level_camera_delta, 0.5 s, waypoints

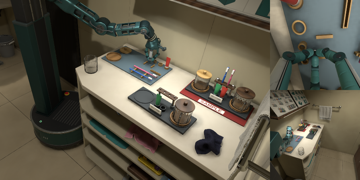R 169 783 1287, 0 100 0, -96 0 -28, 8, tips 0 -13 152, 10 6 152, -10 6 152. Base. Camera 821, 5 63 77, 100 -8 0

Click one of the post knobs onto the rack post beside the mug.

R502502496500500500501t500500500i501500501m500500501 B500500500
